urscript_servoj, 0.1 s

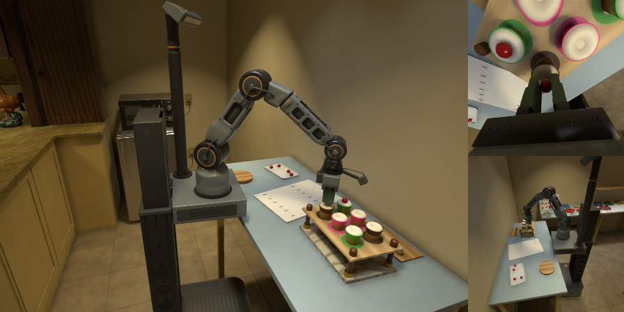R joints 31 26 105 0 49 2, 445 -234 1033, 1 0 -100, -54 -84 0, 20. Torso joints 580. Base. Camera -61 -987 1522, 19 91 -37, 98 -20 1
servoj([0.5464, 0.4469, 1.8275, 0.0027, 0.8552, 0.0268])
rq_move(202)
set_torso([0.580])
set_base([0.000, 0.000, 0.0000])

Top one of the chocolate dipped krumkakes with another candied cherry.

servoj([0.5427, 0.4555, 1.8284, 0.0014, 0.8455, 0.0311])
rq_move(208)
set_base([0.000, 0.000, 0.0002])
